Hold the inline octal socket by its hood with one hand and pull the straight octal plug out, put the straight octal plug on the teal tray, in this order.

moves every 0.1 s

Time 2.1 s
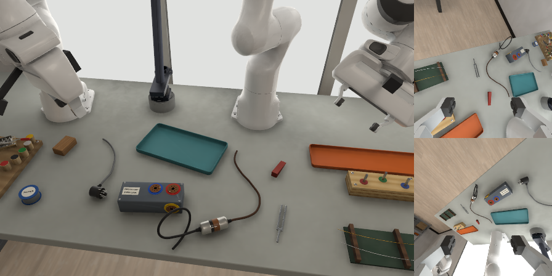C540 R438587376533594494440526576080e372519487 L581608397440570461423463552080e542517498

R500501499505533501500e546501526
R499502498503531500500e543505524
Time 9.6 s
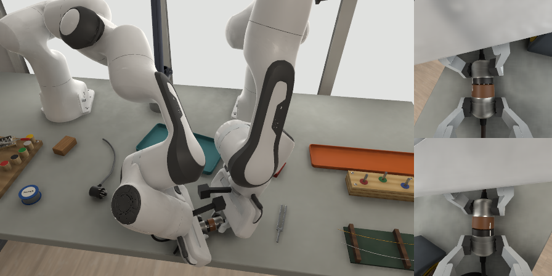C540 R497678375547580538535523409031e431590458 L506678378447579468470518594031e545540438

R486500494499510501500
R487500493499502502500
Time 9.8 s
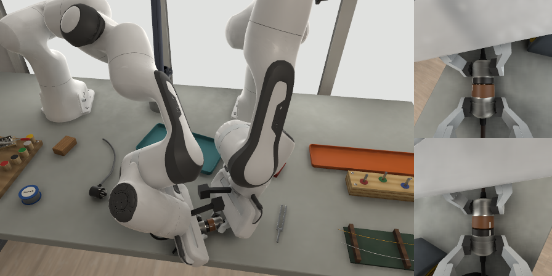C540 R497678375550580534528523407031e432588460 L506678378447579469470517594031e545540438

R487500491499492502500
R486500492499499501500
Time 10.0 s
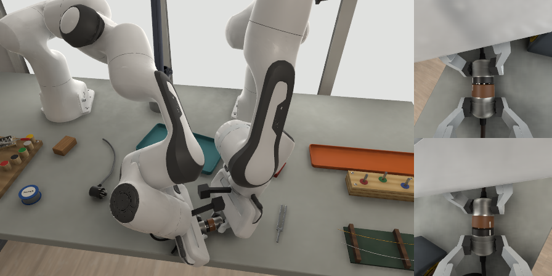C540 R496678375547580537534523409031e431590458 L506678378447579468470518594031e545540438

R486500494500509501500
R487499493500502501500
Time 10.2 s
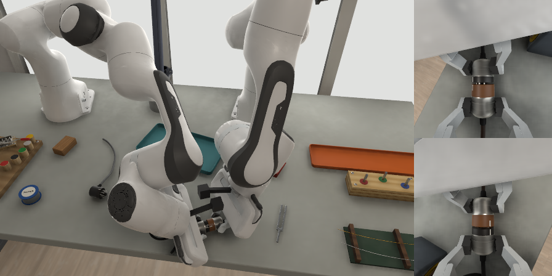C540 R496678375549580534528523407031e432588460 L506678378447579469470517594031e545540438

R487500491499492502500
R486500492499499502500
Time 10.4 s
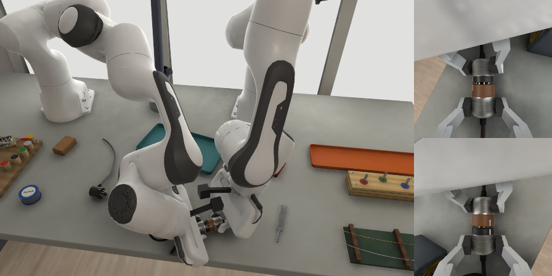C540 R496678374547580537534523409031e430589458 L506678378447579468470518594031e545540438

R486500494499509501500
R486500492499502501500
